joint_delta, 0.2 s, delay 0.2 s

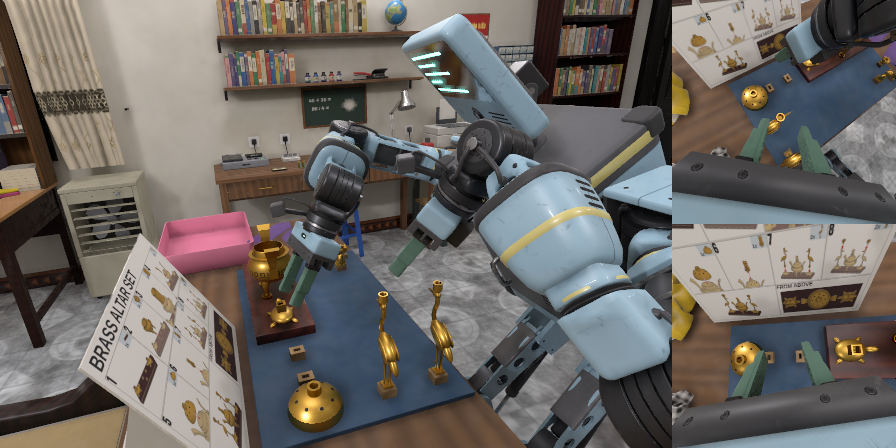R joints 142 14 -102 92 -100 71 72, 604 0 173, 50 8 -86, 15 -99 0, 48. L joints 111 42 -42 130 87 -99 -144, 446 134 266, 40 -40 -82, -71 -71 0, 40. Torso joints 327. Base. Camera 695 637 533, -26 -90 -34, -95 29 -5

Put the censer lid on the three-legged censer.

R458499515489517375247500 L504499501498502498501500 T498 B500500500
